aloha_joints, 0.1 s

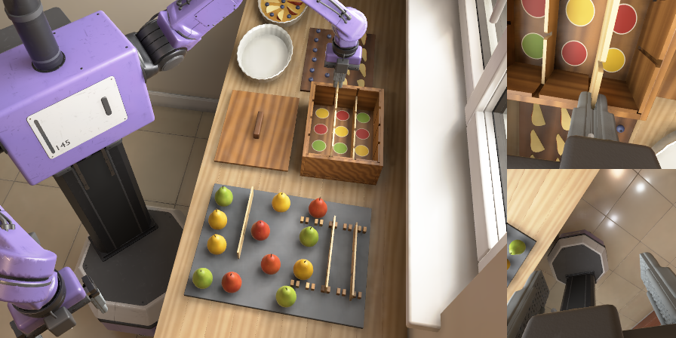R joints 154 4 11 75 21 -97 39, 553 -207 400, 0 0 -100, 0 -100 0, 94. L joints 153 38 -61 92 23 -51 -107, 251 686 138, 0 0 -100, -71 -70 0, 3. Torso joints 811. Base. Camera 929 -111 1205, -45 33 -83, 60 80 -1
[2.677, 0.664, -1.058, 1.608, 0.407, -0.884, -1.859, 0.03, 2.690, 0.071, 0.200, 1.305, 0.359, -1.686, 0.687, 1.00, 0.811, 0.000, 0.000, 0.000]

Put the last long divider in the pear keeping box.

[2.668, 0.680, -1.050, 1.603, 0.403, -0.868, -1.865, 0.00, 2.691, 0.071, 0.200, 1.305, 0.359, -1.686, 0.687, 1.00, 0.811, 0.000, 0.000, 0.000]
